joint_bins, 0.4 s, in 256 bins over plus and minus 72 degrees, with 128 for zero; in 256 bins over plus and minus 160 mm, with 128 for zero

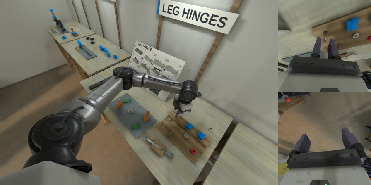R joints -33 95 47 141 104 -96 55, 299 -359 258, 0 0 -100, 0 -100 0, 94. L joints 64 51 -70 97 74 -92 32, 537 312 83, 0 0 -100, -18 -98 0, 22. Torso joints 259. Base. Head 68 49. Camera 189 72 646, 25 61 -75, 93 -37 0

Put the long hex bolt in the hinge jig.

128 128 128 128 128 128 128 255 127 128 128 128 128 129 128 60 128 128 128 128 128 128
